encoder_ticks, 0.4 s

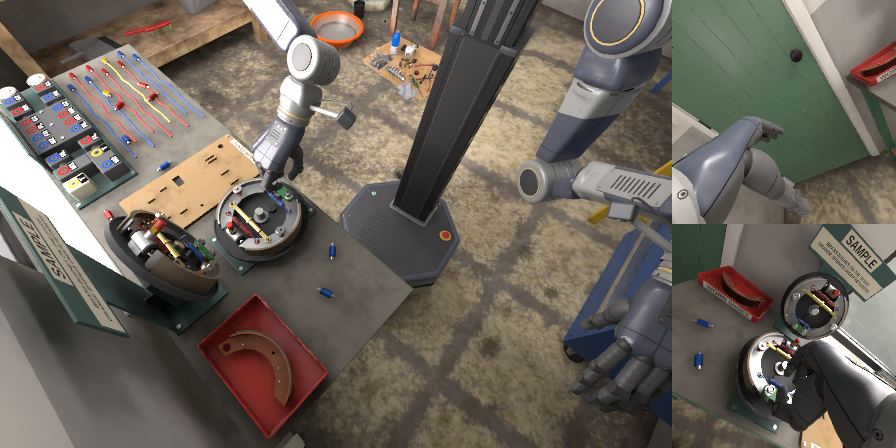R joints 50 83 -111 119 34 -71 92, 446 -163 108, 1 3 -100, 99 -14 1, 8, tips 17 30 106, 18 63 108, 7 43 74, -10 40 66, -21 39 59. L joints 58 17 -12 113 39 -86 -32, 443 404 163, 29 0 -96, -96 0 -29, 96, tips 15 12 123, 21 -106 124, 4 -106 125, -13 -107 122, -28 -104 102. Torso joints 602. Base. Camera 700 138 640, -40 -27 -88, -59 81 2
2622,2990,789,3403,2439,1235,3099,8,17,30,106,18,63,108,7,43,74,-10,40,66,-21,39,59,2708,2241,1911,3339,2488,1072,1686,96,15,12,123,21,-106,124,4,-106,125,-13,-107,122,-28,-104,102,602,0,0,2048

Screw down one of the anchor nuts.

2622,2996,795,3408,2448,1232,3097,9,18,29,109,17,67,112,7,43,74,-10,40,66,-21,39,59,2708,2241,1911,3339,2487,1073,1686,96,15,12,123,21,-106,124,4,-106,125,-13,-107,122,-28,-104,102,603,0,0,2048
